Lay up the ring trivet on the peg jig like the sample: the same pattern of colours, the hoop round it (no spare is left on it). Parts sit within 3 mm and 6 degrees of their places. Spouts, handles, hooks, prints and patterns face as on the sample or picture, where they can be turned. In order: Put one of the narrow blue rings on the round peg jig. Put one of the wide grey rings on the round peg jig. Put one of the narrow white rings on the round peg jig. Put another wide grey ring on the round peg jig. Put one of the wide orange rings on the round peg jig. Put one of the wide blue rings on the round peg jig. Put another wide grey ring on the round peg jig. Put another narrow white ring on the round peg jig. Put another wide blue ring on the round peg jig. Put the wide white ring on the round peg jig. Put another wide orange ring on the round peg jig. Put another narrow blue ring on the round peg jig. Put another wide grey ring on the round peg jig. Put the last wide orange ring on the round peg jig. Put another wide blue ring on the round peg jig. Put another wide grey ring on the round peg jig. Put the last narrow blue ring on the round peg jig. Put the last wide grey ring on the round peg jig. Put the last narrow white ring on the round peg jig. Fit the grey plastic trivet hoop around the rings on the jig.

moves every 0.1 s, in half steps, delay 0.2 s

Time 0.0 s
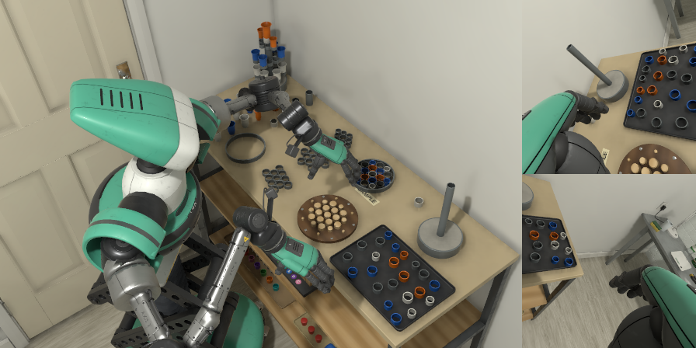C546 R506783447499600501597501476096t515488623i521606624m504606625r487607622l472604602e439772389 L530789528500600500403500524096t515512623i521394624m504394625r488393622l472396602e485777608

hold
Lm500502500
Li498500500m500519499r500511501l500502501
Li496500500m500544485r500542494l502524507
Li495500500m501555462r502563467l506554496
Lm502540457r503550448l507561468
Li498500500m502517469l505538455
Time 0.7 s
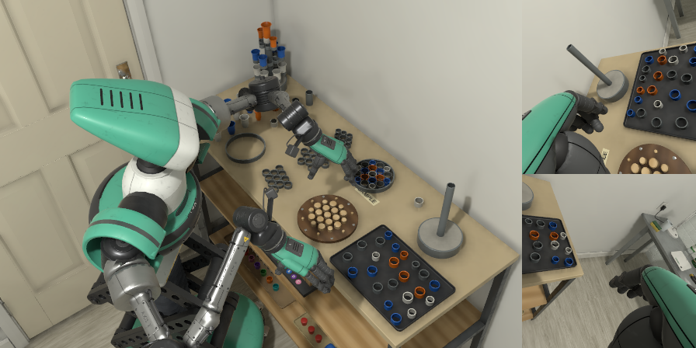C546 R506783447499600501597501476096t515488623i521606624m504606625r487607622l472604602e439772389 L530789528500600500403500524080t515512623i517394624m504440609r488438613l474424609e485777608

Lm501504488l501510466
Lm500501494l500499484
Lm500500495r500499495l500499494
B501497502
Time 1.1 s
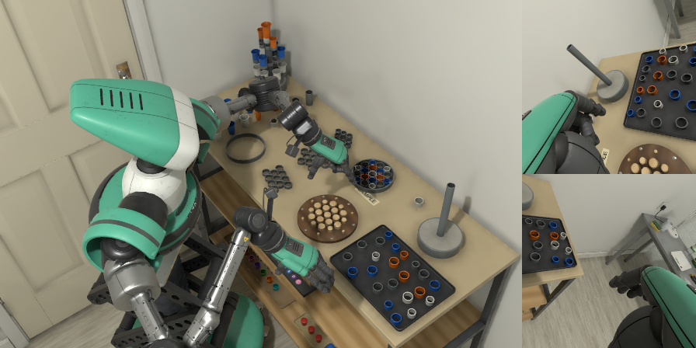C546 R506783447499600501597501476096t515488623i521606624m504606625r487607622l472604602e439772389 L530789528500600500403500524072t515512623i515395624m506456578r490460571l478461563e485777608

B502491506
Lr500500499 B504481513
B507471519
B510462525
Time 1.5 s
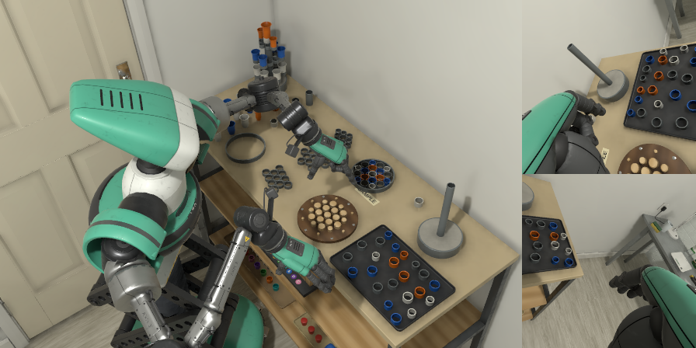C546 R507783446499600500597501478096t515488623i521606624m504606625r487607622l472604602e441772386 L530789528500600500403500522072t515512623i515394624m506456574r490459566l479461560e483777606

B512454531
B514447536
B515441540
B517436543
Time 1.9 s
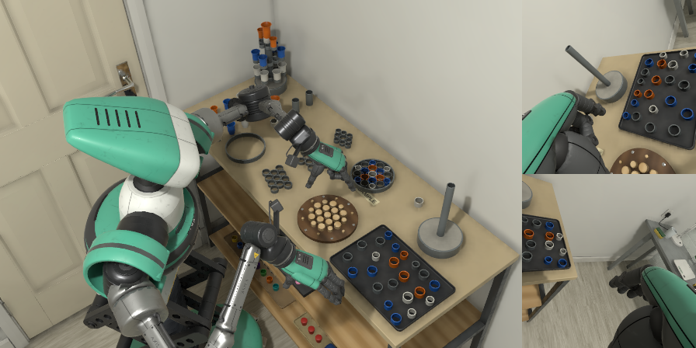C546 R513783436499600500599501486096t515488623i521606624m504606625r487607622l472604602e452772371 L528789519500600500401500514072t515512623i515394624m506456574r490459566l479461560e475777594

B518433546
B519431547
B519430547
B519430547
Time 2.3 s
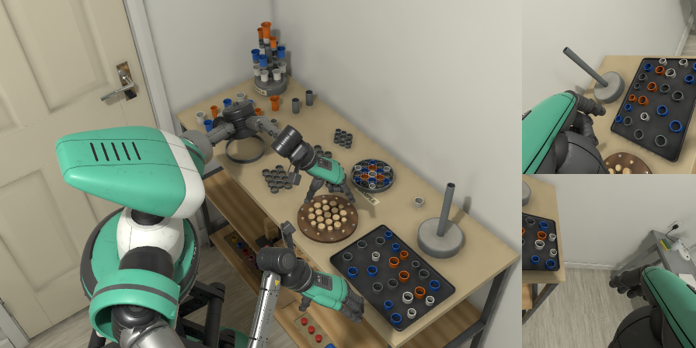C546 R522783422499600500600501499096t515488623i521606624m504606625r487607622l472604602e471772350 L527789506500600500400500501072t515512623i515394624m506456574r490459566l479461560e465777574

B518432546
B517436544
B516440540
B514446536
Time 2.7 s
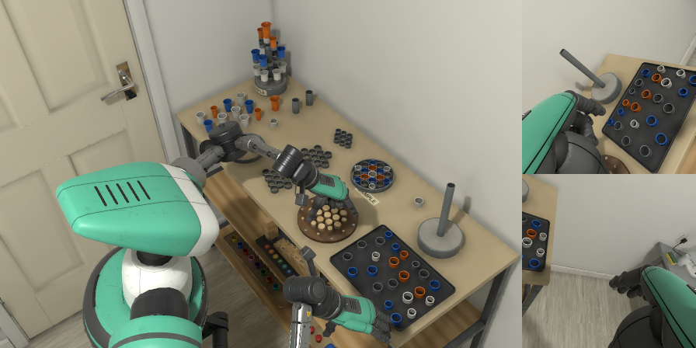C546 R534783409499600500599501512096t515488623i521606624m504606625r487607622l472604602e493772331 L528789493500600500401500488072t515512623i515394624m506456574r490459566l479461560e457777552

B512453531
B510462526
B507470520
R497498505 B505480514
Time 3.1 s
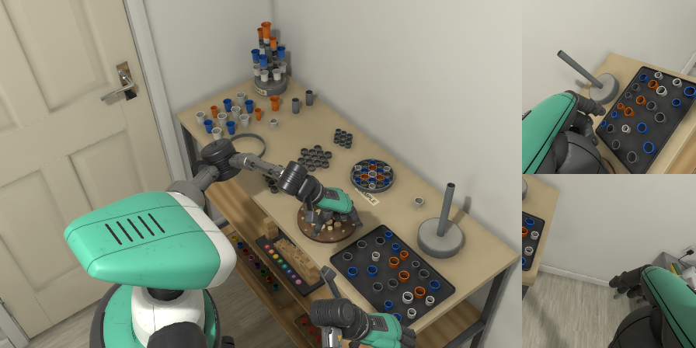C546 R544783400499600500598501521096t515488623i521606624m504606625r487607622l472604602e510772319 L530789483500600500402500479072t515512623i515394624m506456574r490459566l479461560e454777536

B502489508
hold
hold
hold
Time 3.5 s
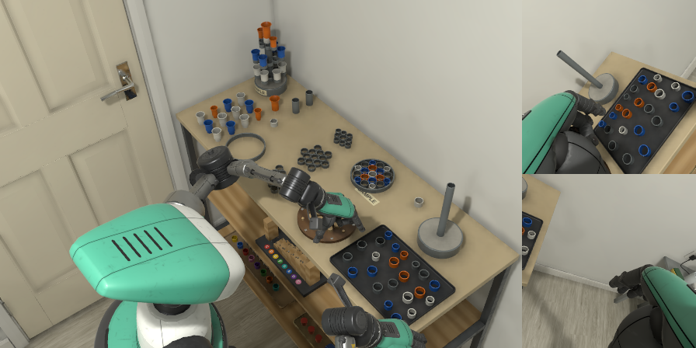C546 R547783399499600500597501524096t515488623i521606624m504606625r487607622l472604602e514772316 L530789481500600500403500476072t515512623i515394624m506456574r490459566l479461560e453777532

hold
hold
R501500494 L511506510500504500500t500497501i500503501
R501498489 L524514523500510500500t500491502i500508502
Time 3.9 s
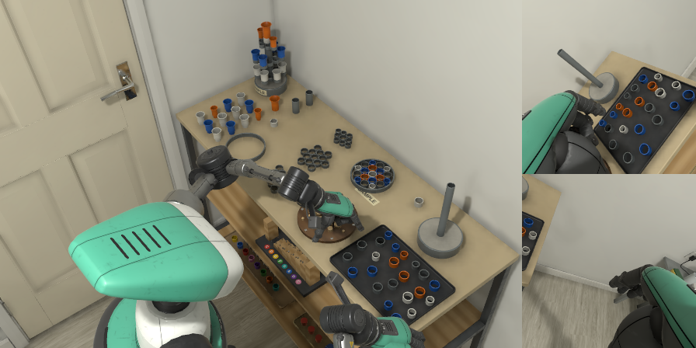C546 R546783399499600500597501524096t515488623i521606624m504606625r487607622l472604602e514772316 L530789482500600500403500476072t515512623i515394624m506456574r490459566l479461560e453777532

R503498479 L539526539498516499500t500489501i500511501
R508500470 L549534549499520497500t500488500i500513500
R510500461 L559540556499520497500t500490500i500511500
R511500454 L564544560501520498500t500489500i500512500
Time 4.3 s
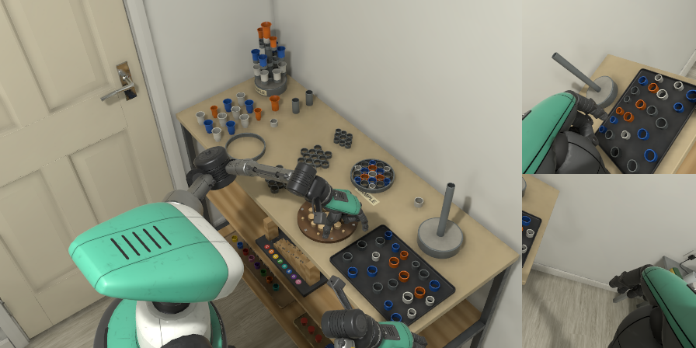C546 R547783395499600500597501524096t515488623i521606624m504606625r487607622l472604602e512772313 L537794489500600500401500486054t515500625i515407625m506456574r490459566l479461560e450778533

R510498452 L566548561501522498500t500487500i500513500
R512498453 L565550563499522497500t500489500i500512500
R510498458 L566554561499520497500t500490500i500505500
R509500464 L564558560499520497500t500492500i500505500
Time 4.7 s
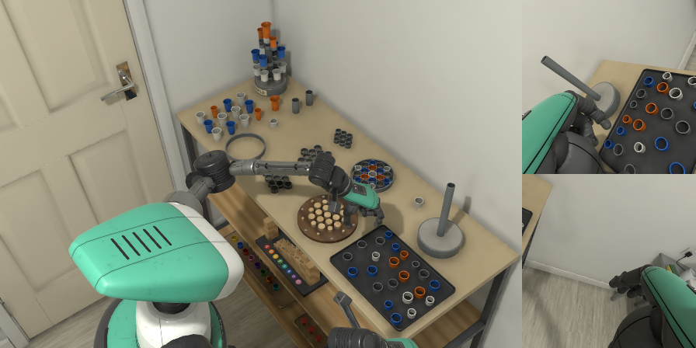C546 R550783386499600500597501524096t515488623i521606624m504606625r487607622l472604602e505771305 L550803501501600500400501501032t515486625i515423625m506456574r490459566l479461560e451782531

R506500474 L563560558502520496500t500498499i500505499l500500499
R503500484 L559564556502522496500t501485497i502520496m500500498r500500498l500500498
R502498492 L553572551499522497500t500500499i500501500m500500501r500501500l501500500
L548578544499520497500t501487498i501510498m500500499r500500499l501500499
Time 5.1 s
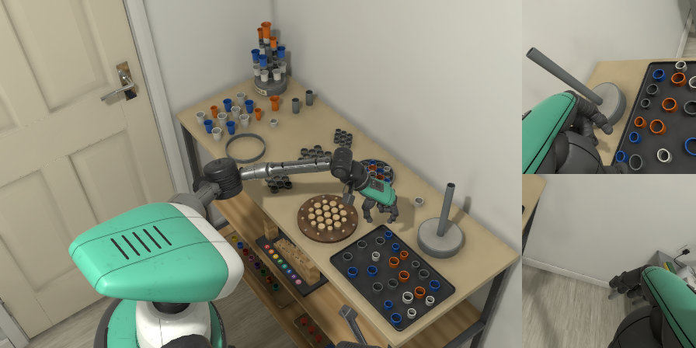C546 R551783380499600500597501524096t515488623i521606624m504606625r487607622l472604602e501771301 L563816514502600500401502516018t516478624i516432624m506456573r490460566l478461559e457786528

L532578529501520498500t499505502i498491502m500500501r500500501l500500501
R500500500 L519572516502520496500
L506556505502516496500t499507501m500500501
L502538501501512498500e505506494
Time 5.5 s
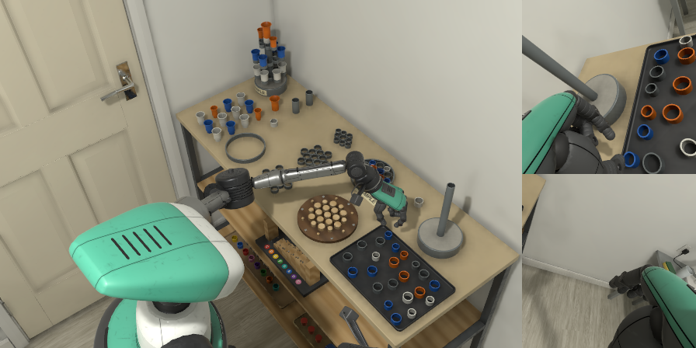C546 R551783380499600500597501524096t515488623i521606624m504606625r487607622l472604602e500770300 L570832521502600499405503530017t515475624i515431625m506456574r490460566l479461560e464790522

L500518500i500499500
hold
hold
hold
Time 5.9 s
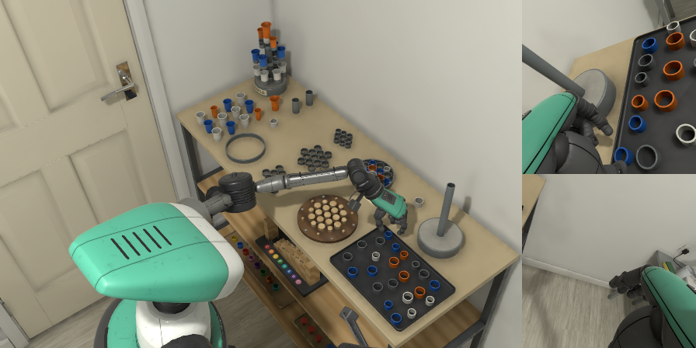C546 R551783380499600500597501524096t515488623i521606624m504606625r487607622l472604602e500770300 L570837521503600499406503535021t515478624i515428626m506456574r490460566l478461560e465791521

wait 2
L496514503t500498500i500503500
L493526505t500495500i500506500
L493528505
L496518503t500496500i500506500
L500508500498502499500t500497500i500506500
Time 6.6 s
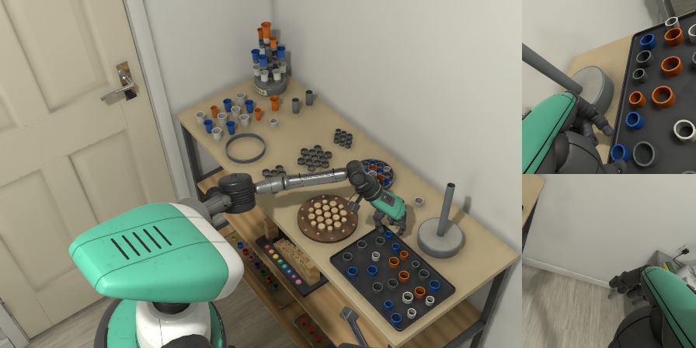C546 R551783380499600500597501524096t515488623i521606624m504606625r487607622l472604602e500770300 L569840522503600499406503535016t515475624i515432626m506456574r490460566l478461560e464792521

Lt500497500i500506500
L500500500500500500500t500496500i501506500
Lt500501500i500503500
Lt501496499i501505498m500500499r500500499l500500499
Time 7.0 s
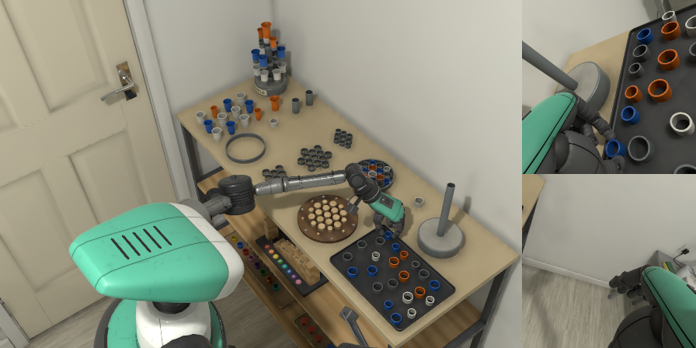C546 R551783380499600500597501524096t515488623i521606624m504606625r487607622l472604602e500770300 L569842522503600499407504535010t515472624i515438626m506456574r490460566l478461560e464793521

L500498500t501493498i501508497m500500497r500500497l501500497
L500490500i501506498
L500478500t500491498i501507498m500500497r500500497l501499497
L498468499500492500500m500500497r500500497l501500497
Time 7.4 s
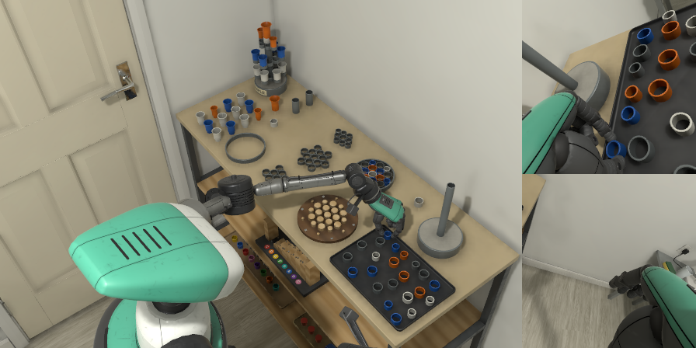C546 R551783380499600500597501524096t515488623i521606624m504606625r487607622l472604602e500770300 L569842522503600499406503535009t515472624i516440625m506456572r490460564l479461558e464793521

L492460503500482500500m500500497l500500498
L471460513500470500500t501493498m500500497r500500497l500500498
L450466524500464500500
L432478533500462500500m500500497r499499498l500499498
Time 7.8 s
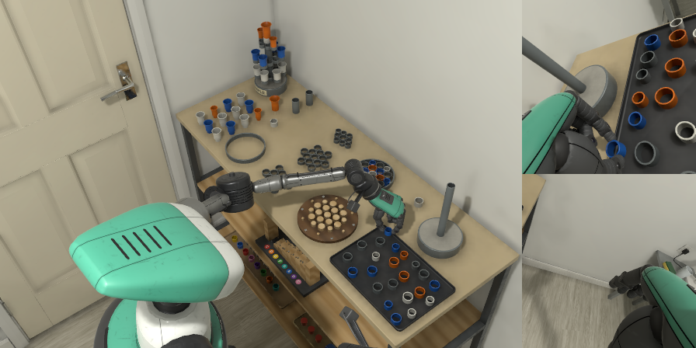C546 R551783379499600500597501524096t515488623i521606624m504606625r487607622l472604602e500770300 L568835522503600499404504527008t515471624i516440625m506456569r491460561l479461555e460791524

L423490538499462502500
L419500538499462502500
L422504537497462501500t501492499m500500498r500499499l500499499
L429504532498462499500
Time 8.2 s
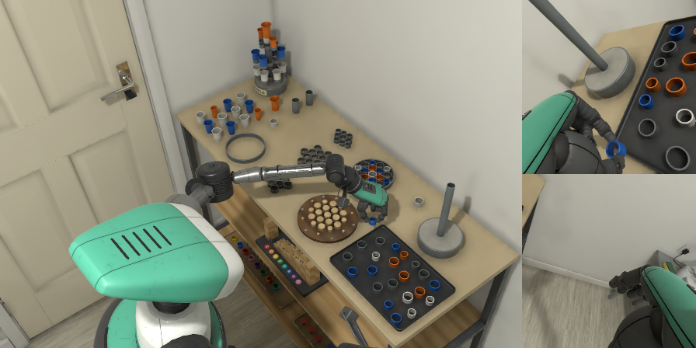C546 R551783380499600500597501524096t515488623i521606624m504606625r487607622l472604602e500770300 L554831529504600500400504500008t515471624i516440625m507456566r490459559l478460553e442787532

L439506528500462500500
L457510519499470502500
L476512513499478502500
L490508506500488500500
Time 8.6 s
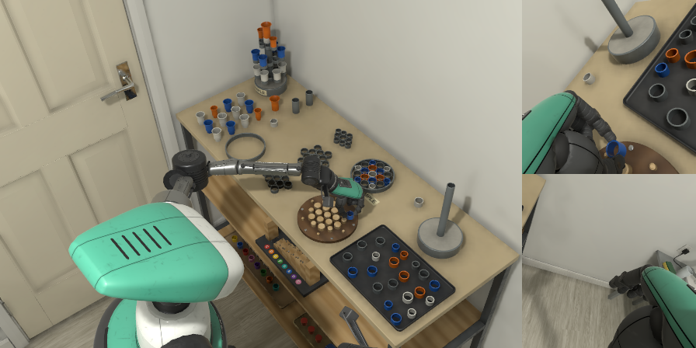C546 R551783380499600500597501524096t515488623i521606624m504606625r487607622l472604602e500770300 L541832536504600501403504474008t515471625i516440625m507456564r490459558l478459552e430780536

L496504503
hold
hold
L503506499498500504500
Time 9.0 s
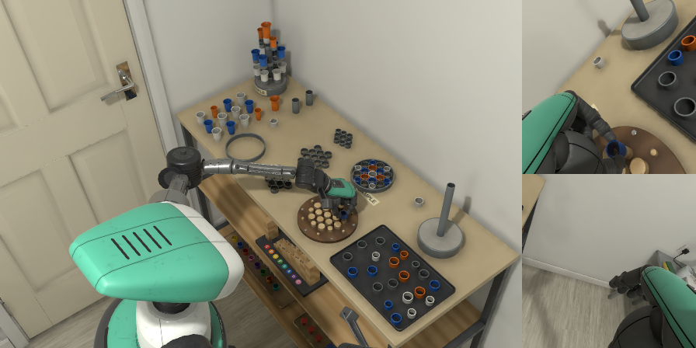C546 R551783380499600500597501524096t515488623i521606624m504606625r487607622l472604602e500770300 L538834537504600501406504467008t515471625i516440625m507456564r490458558l478459552e429780536

L505514498497500505500
L504516500
L503512499
L500508500
hold
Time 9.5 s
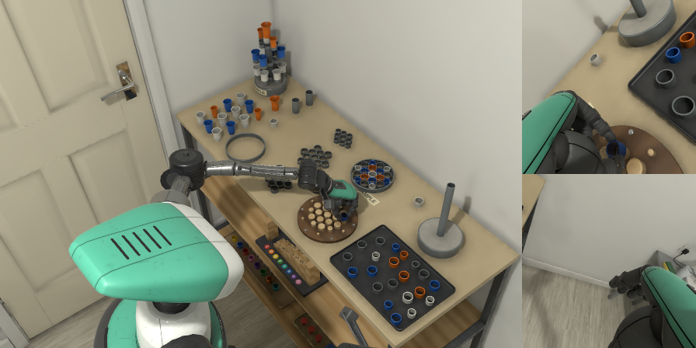C546 R551783380499600500597501524096t515488623i521606624m504606625r487607622l472604602e500770300 L539836537502600500406502467008t515471625i516440625m507456564r490458558l478459552e431782535

L500502500
hold
hold
hold
